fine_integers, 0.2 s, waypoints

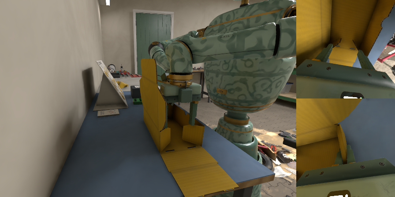R 497 -58 32, 51 -11 -85, -22 -98 0, 9. L 528 151 83, 0 0 -100, -97 24 0, 79. Base. Camera 793 491 278, -41 -87 -27, -90 43 -1
49664,-5845,3167,29523,-3278,8292,875,52818,15107,8262,-19340,24703,27,7878,0,0,0

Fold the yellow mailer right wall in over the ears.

49766,-5994,3115,28944,-2933,8048,1875,52751,15150,7422,-19403,24741,72,7880,-2,-2,-2
